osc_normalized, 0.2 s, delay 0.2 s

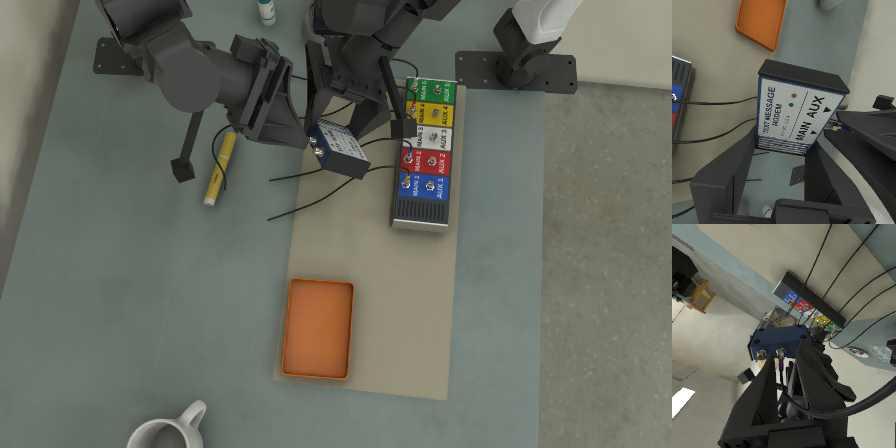R 289 -35 209, -2 84 -55, -71 -40 -58, 27. L 266 5 167, 38 -50 -78, 0 -84 54, 60. Camera 614 36 929, -29 -2 -96, -5 100 -1

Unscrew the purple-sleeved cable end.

[-0.011, -0.004, 0.006, -0.001, 0.598, -0.400, 0.30, 0.000, 0.000, 0.000, 0.000, 0.000, 0.000, -0.32]
